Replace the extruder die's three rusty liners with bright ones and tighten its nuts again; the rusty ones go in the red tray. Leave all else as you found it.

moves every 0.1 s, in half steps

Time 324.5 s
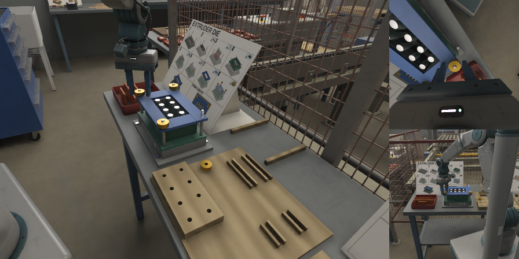C535 R459580410500600500400500499039e437478336

R500500500500374500500
R500500500500372500500
R500500500500372500500
R500500500500372500500
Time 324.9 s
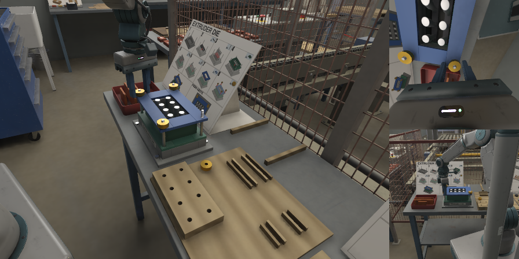C535 R458580410501600500437501422039e443480334

R501500499500374500500
R500500500500374500500
R500500500500374500500
R500500500500372500500e544518486
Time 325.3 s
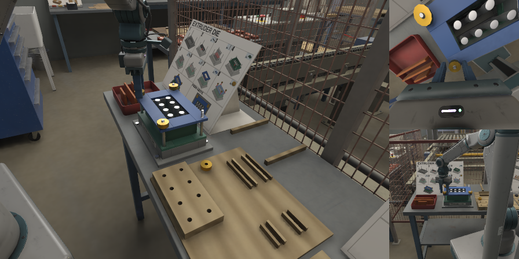C535 R458580410501600500519500402039e449482332

R500500500500372500500
R500500500500372500500
R499500499500382500500
R500500500500422500500
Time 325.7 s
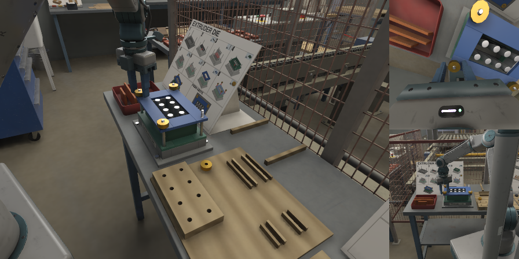C535 R458580410501600501587499451039e458486329

hold
R500500500500494500500
hold
hold
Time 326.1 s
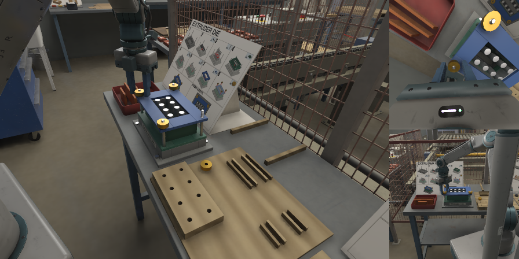C535 R459581410501600501594499465039e460487329

R500500500500550500479
R499500501500600500500
R499498501500628500500
R500498500500628500500
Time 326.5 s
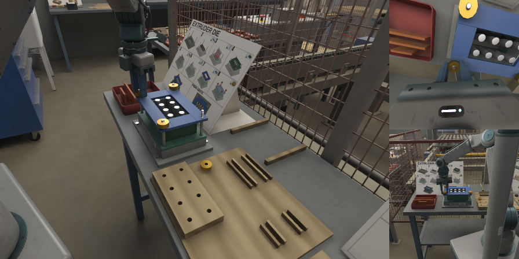C535 R458581410501600500562500422027e454484330

R500498500500628500500
R500498500500628500500
R500498500500630500500
R500498503500628500500
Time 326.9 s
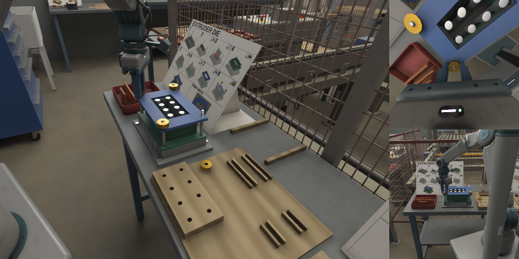C535 R459581410500600500479500402027e446481333

R500498503500628500500
R500498503500628500500
R500498503500630500500
R500500503500630500500
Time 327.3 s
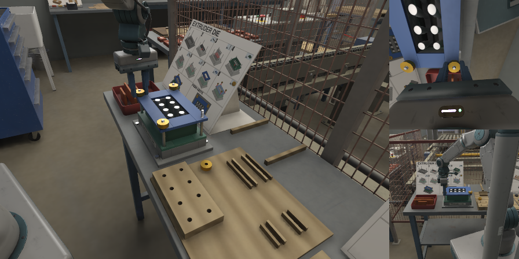C535 R458581410500600501411500455027e439479335

R500500503500628500500
R500500503500624500500
R501500504500602500500
R503500503500576500500
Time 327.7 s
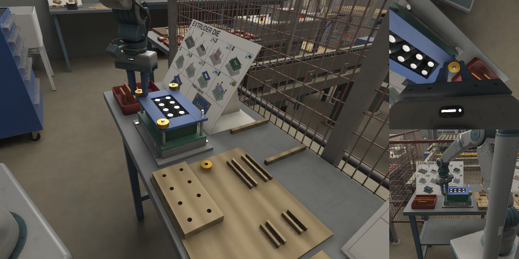C535 R458581410500600501406500535027e434478337

R503500503500560500500
R503500503500558500500
R503500503500558500500
R503500503500558500500e497502503
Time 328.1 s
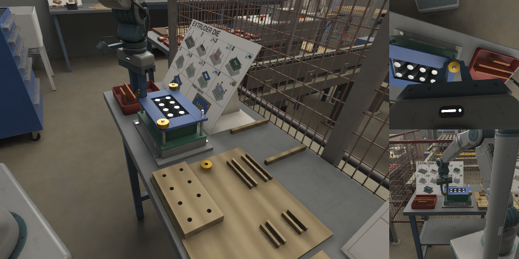C535 R458581410500600501429500570027e432477338

R503500503500556500500
R503498503500556500500
R503498503500558500500
R503498503500556500500
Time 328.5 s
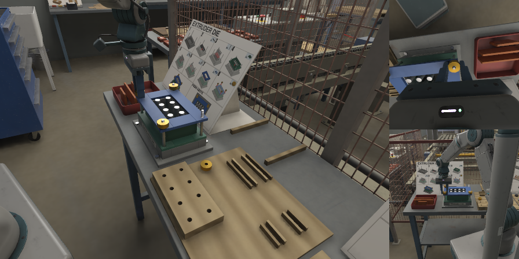C535 R458581410501600501460500592027e430477338

R503498503500544500500
R503498503500532500500
R500500500500488500500
hold
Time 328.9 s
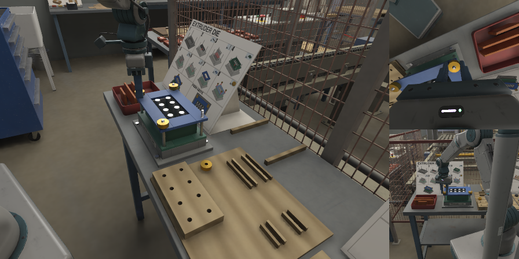C535 R458581410500600501477500597027e429477339

hold
hold
hold
R500500500500496500515
hold
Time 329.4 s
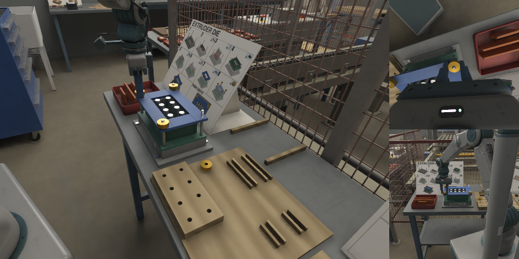C535 R458581410500600501471500596029e430477339

hold
hold
R501490499500490500500
R503470497500478500500
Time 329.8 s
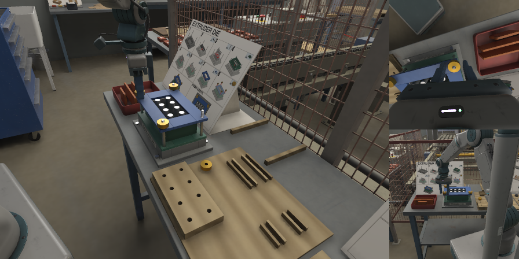C535 R458580410500600501468500595042e430477339

R515450486500454500500
R532438467500426500500
R557450444500406500504
R580472422501398501500
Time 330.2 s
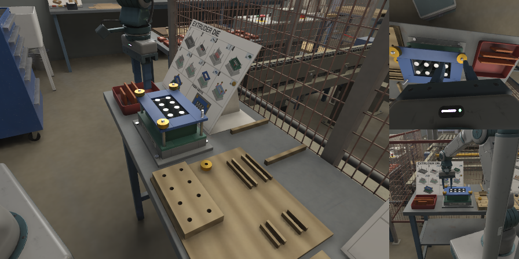C535 R464570404501600501430500571046e430474331

R593496409499398501500
R599508404499402501500
R599512404500404500500
R599514404500404500500
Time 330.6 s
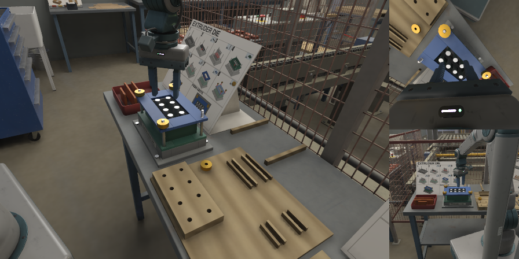C535 R483570385499600500401499511046e436473322

R600518405501402499500
R597524408500400500500
R586542416500394500500
R571572430501388499500
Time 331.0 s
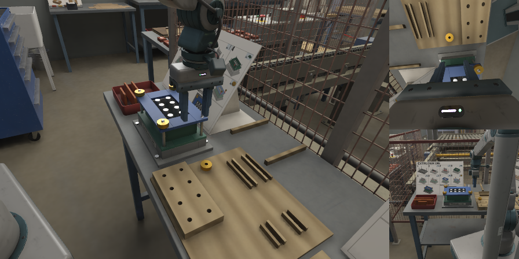C535 R502575367499600500416499445046e445475315

R551594452501390499500
R530604471500402497500
R515590486500422497500
R504566496501448499500
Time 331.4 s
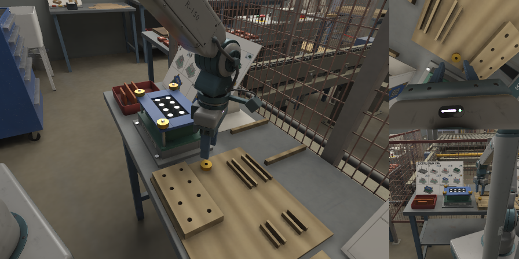C535 R510595360500600500469500405046e458481313

R501538499501470499500
hold
hold
hold
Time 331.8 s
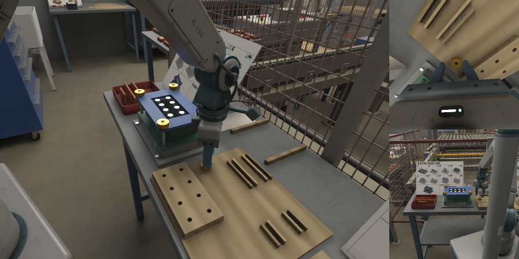C535 R510599360501600501482501402046e461483313

hold
R496512496499504501500
R492526491499506501500
R492534491
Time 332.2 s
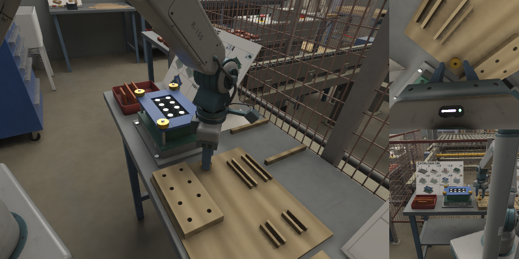C535 R509602359500600500480500402046e462484313

R496530496
R500518500
hold
R500500500
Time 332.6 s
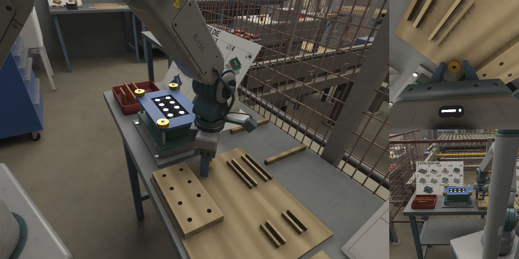C535 R509606358500600500479500402046e464485314

R500500500500500500472
R500500500
hold
hold
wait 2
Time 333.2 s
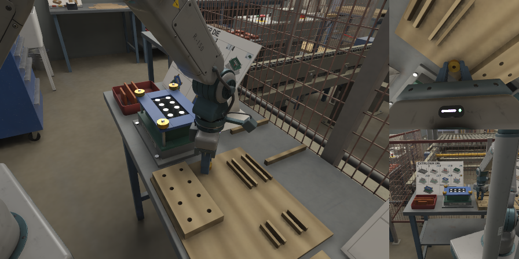C535 R509606358500600500479500402027e464485314

R500482500500498500500
R500460500500494500500
R500428503500484500500
R497408508500474500500
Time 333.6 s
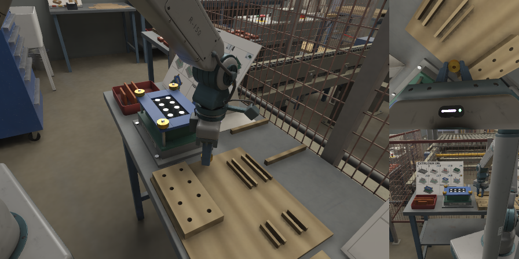C535 R509596359500600500486500401027e460483312

R494390522500466500500
R491386537500462500500
R484394559501462501500
R480412574501462501500
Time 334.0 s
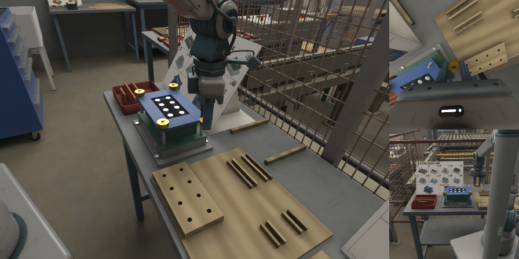C535 R506575367500600500512500401027e452477310

R477446583499462501500
R478478579500464500500
R486508555500472500500
R494522525500482500500
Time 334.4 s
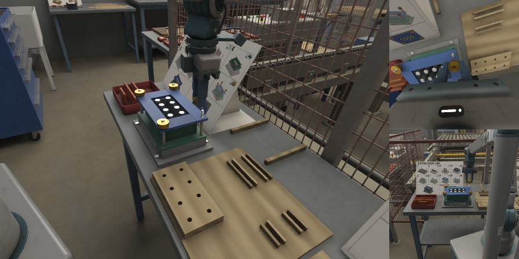C535 R503571381500600500533500406027e453479315

R500520506
hold
R500500500
hold
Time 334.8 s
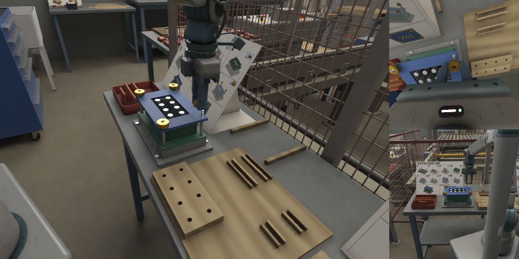C535 R503573381500600500535500406027e455480316

hold
R501500501
R504504502
R508506503501498499500
R510508502
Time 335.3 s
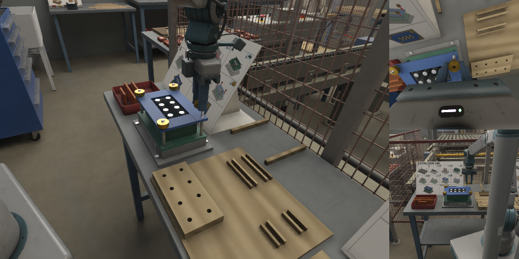C535 R504574381500600500536500407027e455480316

R510506502
R508508500
R506510500
R503510500
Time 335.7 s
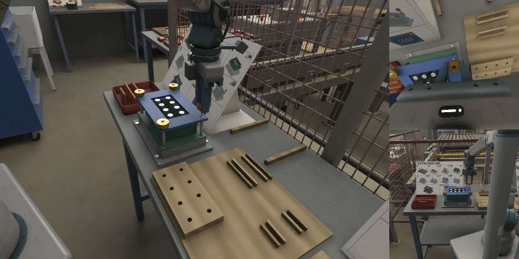C535 R505575381500600500536500407027e457481316

R500510500
R499514501
R497514500501500501500
R499512499
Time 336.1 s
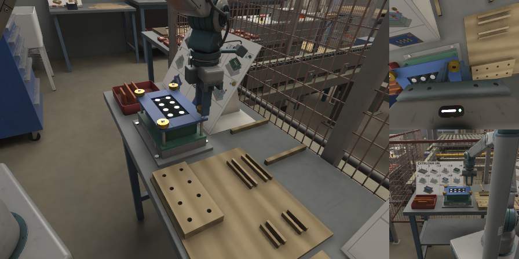C535 R505578382501600500536500407027e458482317

R499512499
R499512499
R499510501
R500498500
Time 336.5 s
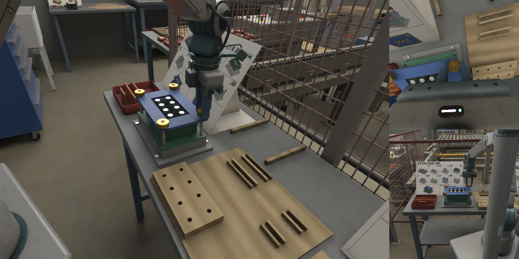C535 R506580382500600501536501407027e459482317

R499498499
hold
hold
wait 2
R497500500500548500500
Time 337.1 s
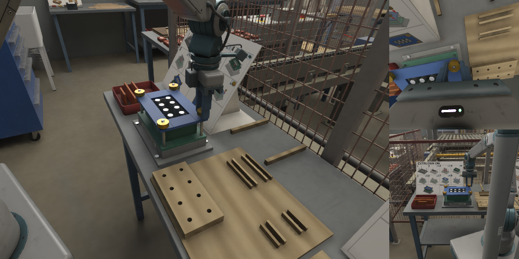C535 R506580382500600501536501407027e459482317

R497500500499596501500
R497500500499622501500
R497500500499622501500
R497500500499624501500
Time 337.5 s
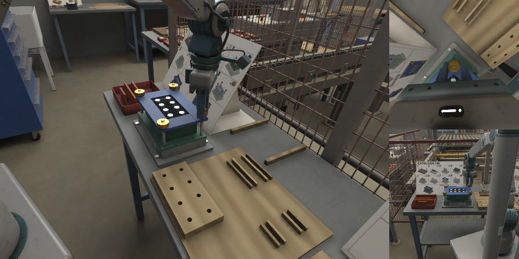C535 R506580382501600501466501406027e455481321

R497500500499624501500
R497500500499624501500
R497500500499624501500
R497500500499624501500
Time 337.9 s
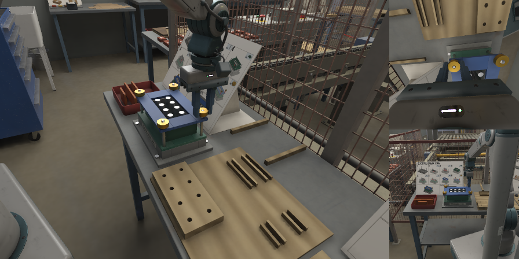C535 R506580382501600501407501464027e450480325

R497500500499624501500
R497500500500624503500
R497500500500624503500
R499502501500624503500
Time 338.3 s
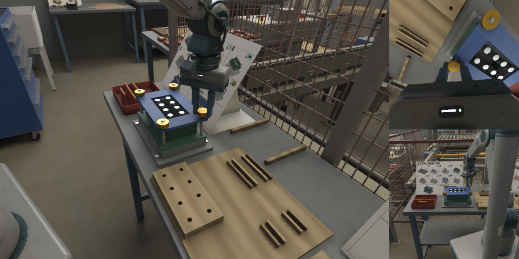C535 R506580382501600500411501546027e447480329

R499502501500624503500
R499502501500624503500
R499502501499622501500
R499502501500622500500
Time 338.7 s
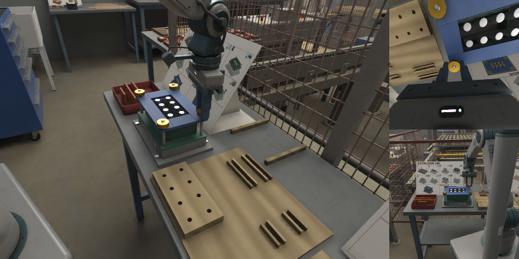C535 R506580382501600500477500597027e444480334

R499502501500622500500
R497502500500624500500
R497502500500624500500
R497502500499624501500
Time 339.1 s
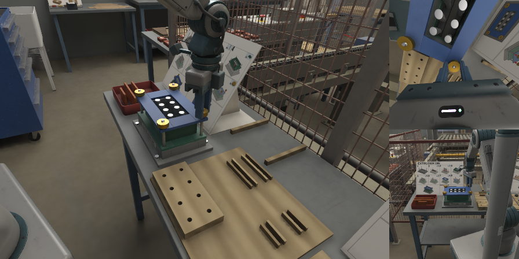C535 R506580382501600500558499582027e440480338

R497502500499622501500
R497502500500622500500
R497502500499624501500
R497502500499624501500
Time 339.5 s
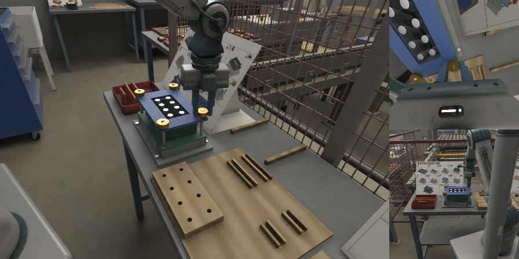C535 R506580381501600500599499511027e437481342

R497502500499616501500
R497502500500576500500
hold
hold
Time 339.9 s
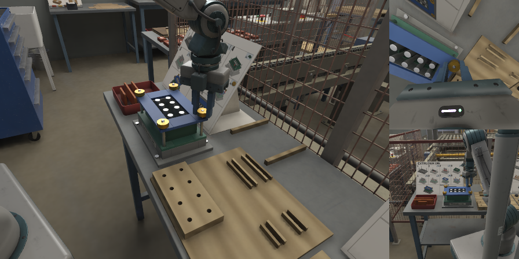C535 R506580381501600500590499457027e434482346

hold
R497500500500450503515
R499500501501402501512
R500498500500374500500
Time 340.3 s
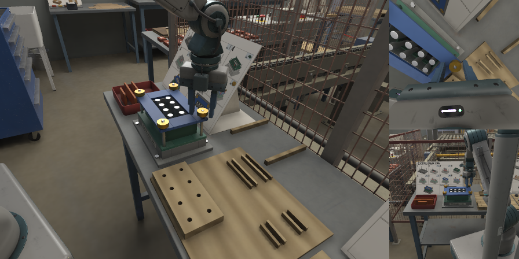C535 R505580382500600500599500487039e436482344

R500498500500372500500
R500498500500372500500
R501500499503372500500
R501500499503374500500
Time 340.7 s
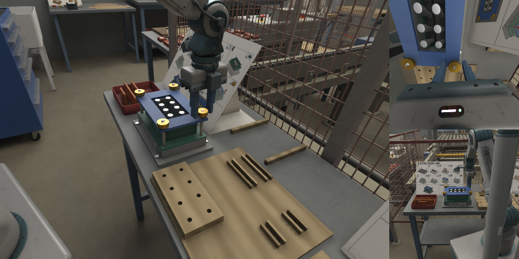C535 R505580382500600500573500568039e439481339

R500500500500374500500
R500500500500372500500
R500500500500372500500
R500498500500372500500
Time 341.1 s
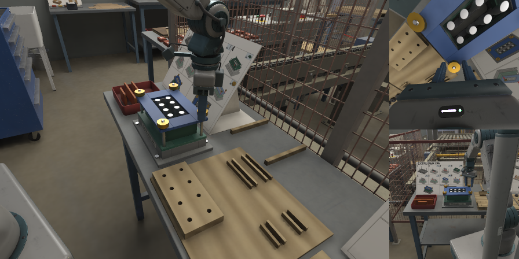C535 R505580382500600500494500600039e443480334

R500498500500374500500
R500500500501374501500
R500500500501374501500
R500500500501372499500
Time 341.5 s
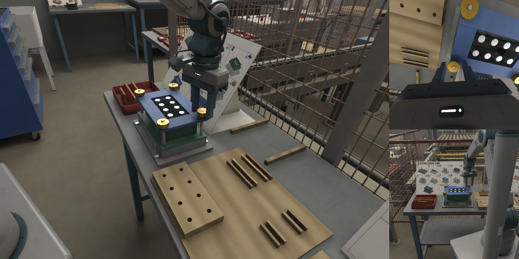C535 R505580382500600500420500560039e446480330

R500500500501372499500
R499500499500372500500
R500500500500374500500
R500500500500374500500
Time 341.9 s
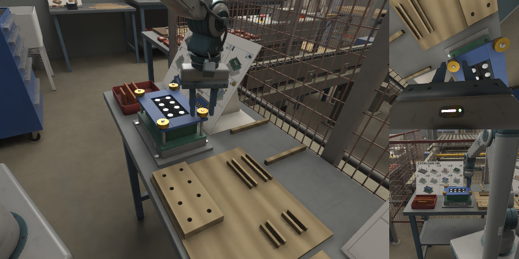C535 R505580382500600500403500476039e450480326

R500500500500372500500
R500500500500372500500
R500500500501374501500
R500500500501374501500
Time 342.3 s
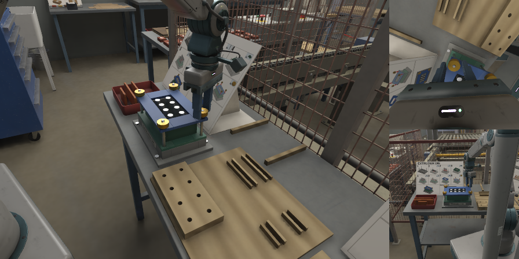C535 R505580382500600500456500410039e454481322

R500500500500372500500
R500500500500372500500
R499500499500382500500
R501500499501422501500
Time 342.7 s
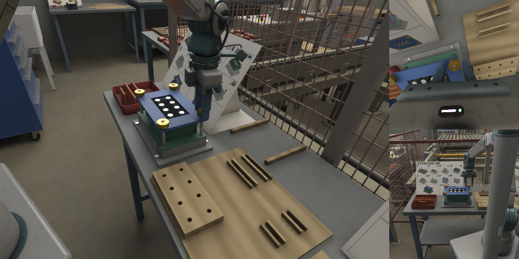C535 R505580382500600500540500408039e458482318

hold
R500500500500494500500
hold
hold
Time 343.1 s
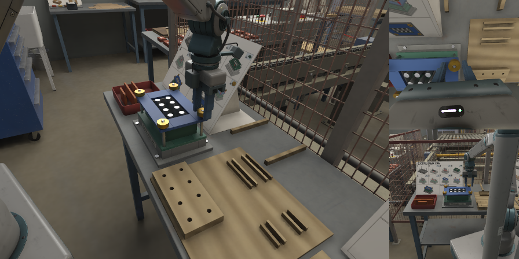C535 R505580382500600500553500415039e459483317

R500500500500550500479
R500500500500598500500
R499500501500626500500
R499500501500628500500
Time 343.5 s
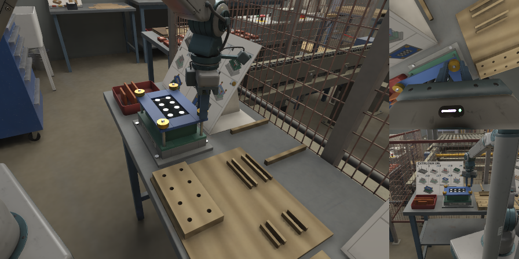C535 R505580382500600500503500400027e456482320

R500500500499628499500
R500500500499626499500
R500500500500626500500
R499500499500628500500
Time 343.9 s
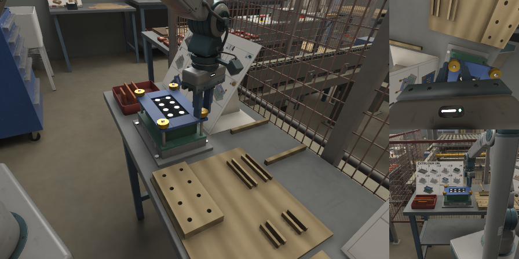C535 R505580382500600501425501434027e452480324

R499500499499628501500
R499500499499628501500
R499500499499628501500
R497500500499628501500
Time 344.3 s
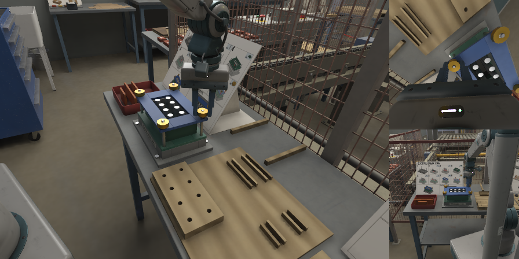C535 R506580382501600501401501516027e448480328

R496500498499626501500
R496500498499626501500
R496500498499628501500
R496500498499628501500
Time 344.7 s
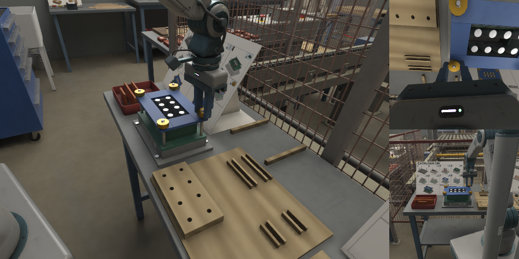C535 R506580382501600501449500586027e444480332

R496500498500628503500
R494500500500626503500
R496500501500626503500
R496500501500626503500
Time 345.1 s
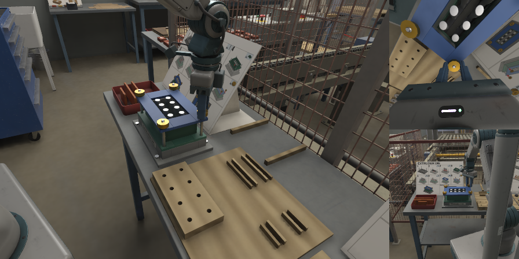C535 R506580381501600500534499594027e441480337

R496500501500628503500
R496500501500628503500
R496500501500628503500
R497500503500626503500
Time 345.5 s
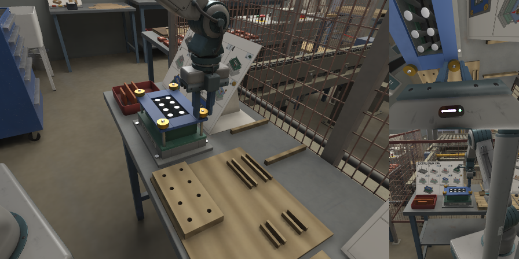C535 R506580381501600500594499534027e437481342

R497500503499626501500
R497500503499620501500
R497500503500580503500e494504511
hold
